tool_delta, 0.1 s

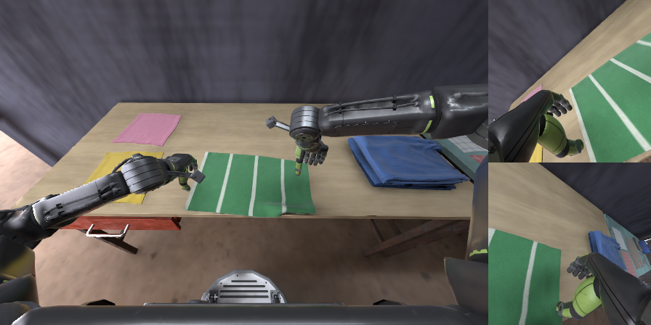R 203 428 359, 5 98 -21, 64 13 76, 60, tips 15 9 124, 21 84 126, 4 85 125, -12 85 122, -28 87 110. L -181 449 325, 0 99 11, -7 11 -99, 60, tips 15 -9 124, 21 -84 126, 4 -84 125, -12 -85 121, -27 -87 109. Base. Head 0 49. Camera 1360, 0 75 66, 100 0 0

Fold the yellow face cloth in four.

R514496493495503483501t500500500i500500500m500499500r500500500l500500500 L509486493498500501501t500499501i500500500m500500500r500500500l500500500 B500500500
